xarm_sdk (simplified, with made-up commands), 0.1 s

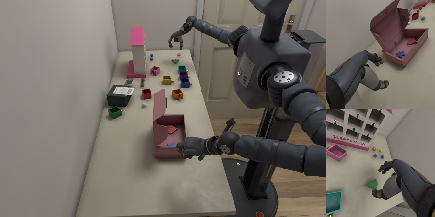R 322 -738 141, 0 0 -100, 81 -59 0, 59, tips 15 10 124, 24 84 125, 6 84 125, -10 40 66, -21 39 60. L 389 262 131, 6 -23 -97, -85 50 -18, 55, tips 15 -12 124, 24 -81 126, 6 -82 125, -10 -40 66, -21 -39 59. Base. Camera 541 875 849, -6 -79 -62, -100 9 -2
right.set_servo_cartesian([321.8, -738.2, 140.7, 180.0, -0.3, 53.9])
right.set_gripper_position(526)
right.move_thumb(15.2, 9.7, 124.4)
right.move_index(24.0, 84.1, 125.4)
right.move_middle(6.5, 84.2, 125.3)
right.move_ring(-9.9, 40.3, 66.2)
right.move_little(-20.9, 39.3, 59.6)
left.set_servo_cartesian([389.4, 262.2, 131.0, -169.8, -9.6, -122.4])
left.set_gripper_position(483)
left.move_thumb(14.9, -12.1, 124.5)
left.move_index(23.9, -81.4, 125.8)
left.move_middle(5.8, -81.9, 125.3)
left.move_ring(-9.9, -39.9, 66.0)
left.move_little(-21.0, -39.3, 59.5)
base.move(0.0, 0.0, 0.0)

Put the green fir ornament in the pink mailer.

right.set_servo_cartesian([310.3, -753.1, 126.5, 179.8, 0.0, 53.8])
right.set_gripper_position(527)
right.move_thumb(15.3, 9.5, 124.4)
right.move_index(23.9, 84.3, 125.4)
right.move_middle(6.4, 84.0, 125.4)
right.move_ring(-10.0, 40.4, 66.1)
right.move_little(-20.6, 39.4, 59.6)
left.set_servo_cartesian([389.4, 262.3, 131.0, -169.8, -9.6, -122.4])
left.set_gripper_position(484)
left.move_thumb(14.8, -12.6, 124.5)
left.move_index(23.9, -81.6, 125.8)
left.move_middle(5.8, -81.8, 125.3)
left.move_ring(-10.0, -39.8, 65.9)
left.move_little(-21.1, -39.8, 58.9)
base.move(0.2, 0.0, 0.0)
